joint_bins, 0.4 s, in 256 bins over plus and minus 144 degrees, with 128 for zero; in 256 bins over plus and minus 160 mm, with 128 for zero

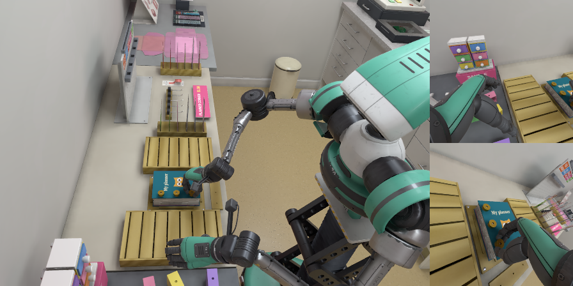R joints 69 40 -85 102 35 -99 114, 503 -183 34, 0 0 -100, 62 -79 0, 15, tips 15 35 124, 24 64 125, 7 65 124, -10 41 57, -22 41 52. L joints 31 24 -14 107 44 -78 37, 547 114 170, 0 -56 -83, -100 0 -1, 96, tips 15 12 123, 21 -106 124, 4 -106 125, -13 -107 122, -28 -104 102. Torso joints 299. Base. Camera 640 632 1001, -18 -73 -65, -98 16 9

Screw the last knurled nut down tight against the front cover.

127 122 131 120 132 118 141 0 128 128 128 128 128 128 128 128 128 127 129 127 128 128 128 128 128 128 128 128 128 128 255 128 128 128 128 128 128 128 128 128 128 128 128 128 128 128 127 128 128 128
